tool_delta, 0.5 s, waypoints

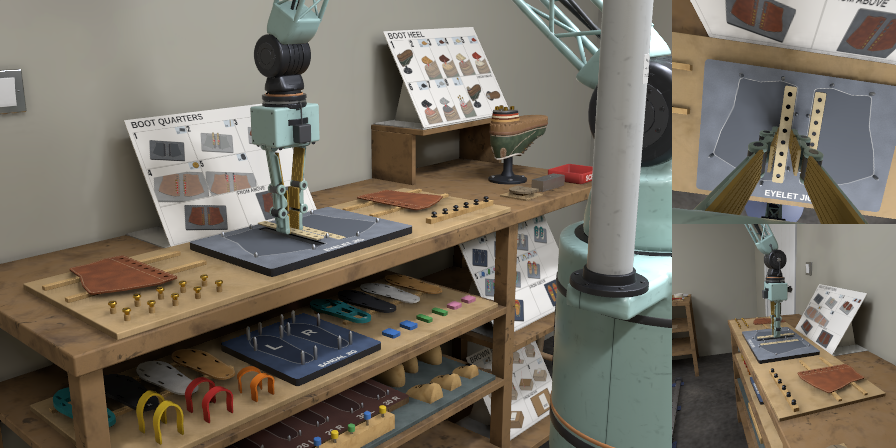R -108 415 1590, 0 100 0, 72 0 70, 21. Camera 477, -1 26 97, 100 2 0

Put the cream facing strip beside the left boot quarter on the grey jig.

R499500508500504500494
